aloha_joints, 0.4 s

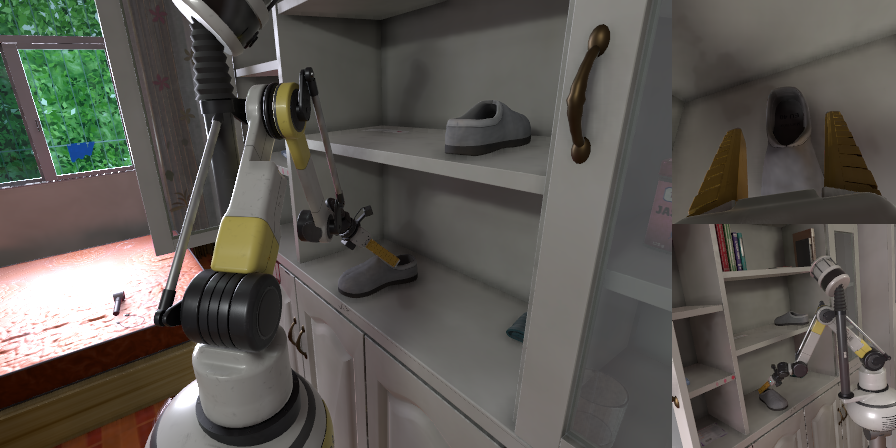R joints -79 41 150 141 -61 61, 297 605 96, 63 37 -68, 48 -87 -3, 111. Torso joints 393. Camera 245 -497 603, -9 94 -34, 100 7 -6
[-1.372, 0.709, 2.612, 2.465, -1.059, 1.062, 1.00, 0.393]

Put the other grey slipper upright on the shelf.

[-1.367, 0.851, 2.715, 2.455, -1.043, 1.058, 0.64, 0.393]
